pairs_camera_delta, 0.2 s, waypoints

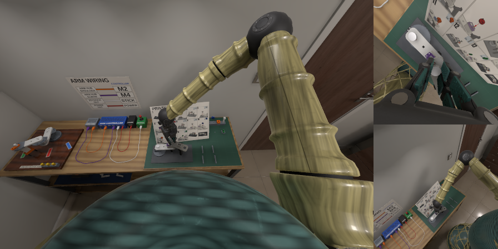R -103 101 815, 0 62 78, 84 -42 34, 20. Head 4 52. Camera 883, 0 -61 -79

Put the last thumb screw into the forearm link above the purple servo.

position x=-1 y=+3 z=+4 grip=-20 | head pan=+0.1 tilt=+0.0
